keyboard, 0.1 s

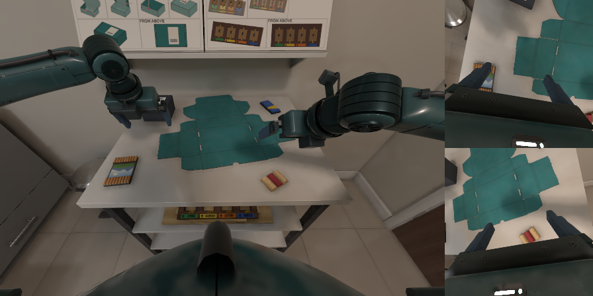R 160 272 327, -16 77 62, 99 11 12, 110. L -223 289 406, -4 94 35, 99 1 10, 110. Base. Head -1 44. Camera 429, 0 70 72, 100 0 0

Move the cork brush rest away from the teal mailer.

R> d4 f6 s9 k2 e3 l1
